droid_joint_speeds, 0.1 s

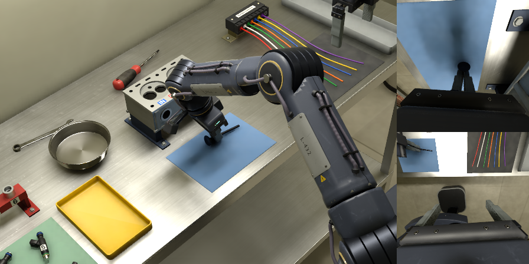R joints -1 5 15 96 -21 85 18, 388 -220 297, 0 0 -100, 0 -100 0, 110. L joints -31 73 -42 60 44 65 71, 597 -1 19, -6 -31 -95, 98 -19 0, 5. Torso joints 532. Base. Camera -123 760 1050, 51 -50 -70, -74 -67 -6

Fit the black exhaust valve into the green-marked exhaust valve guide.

[0.00, 0.00, 0.00, 0.00, 0.00, 0.00, 0.00, 0.00, 0.00, -0.08, -0.02, -0.04, -0.04, 0.10, 0.04, 1.00, 0.000, 0.000, 0.000, 0.00]
